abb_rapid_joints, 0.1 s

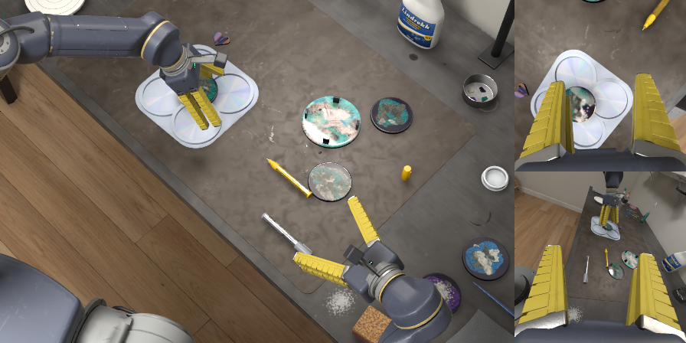R joints -11 33 34 117 -107 97 -98, 427 -395 232, 54 78 -31, 84 -48 25, 110. L joints 86 3 -125 55 -64 43 -50, 728 -74 77, 11 -42 -90, -96 -27 0, 103. Camera -208 -490 1634, 45 16 -88, 29 -96 -2
T_ROB_R: MoveAbsJ [-10.6,33.5,34.4,116.7,-107.1,96.7,-98.4], vmax, fine, tool0;
T_ROB_R: g_MoveTo 109.9;
T_ROB_L: MoveAbsJ [85.5,2.6,-124.9,55.0,-64.3,42.7,-49.6], vmax, fine, tool0;
T_ROB_L: g_MoveTo 103.0;

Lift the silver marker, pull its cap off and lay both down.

T_ROB_R: MoveAbsJ [-9.8,36.2,30.4,116.7,-112.1,96.5,-94.3], vmax, fine, tool0;
T_ROB_R: g_MoveTo 71.2;
T_ROB_L: MoveAbsJ [85.9,1.8,-123.7,60.3,-65.2,42.7,-53.0], vmax, fine, tool0;
T_ROB_L: g_MoveTo 67.6;
